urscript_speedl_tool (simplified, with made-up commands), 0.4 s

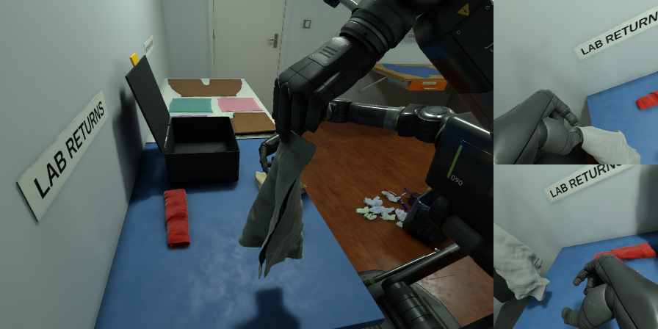R 108 391 592, 16 50 -85, -98 0 -18, 25, tips 15 20 125, 15 74 125, 6 44 74, -10 41 66, -22 39 59. L 74 160 339, -6 99 12, 90 0 43, 0, tips 14 -42 124, 16 -54 125, 6 -45 63, -10 -43 56, -22 -41 51. Base. Camera 577, 3 53 84, 100 -5 0

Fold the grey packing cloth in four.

right: speedl(in_tool([0.000, 0.000, 0.000, 0.00, 0.00, 0.00]), a=5)
right: rq_move(190)
right: set_thumb([0.000, 0.000, 0.000])
right: set_index([0.000, 0.000, 0.000])
right: set_middle([0.000, 0.000, 0.000])
right: set_ring([0.000, 0.000, 0.000])
right: set_little([0.000, 0.000, 0.000])
left: speedl(in_tool([0.000, 0.000, 0.000, 0.00, 0.00, 0.00]), a=5)
left: rq_move(255)
left: set_thumb([0.000, 0.000, 0.000])
left: set_index([0.000, 0.000, 0.000])
left: set_middle([0.000, 0.000, 0.000])
left: set_ring([0.000, 0.000, 0.000])
left: set_little([0.000, 0.000, 0.000])
set_base([0.000, 0.000, 0.000])
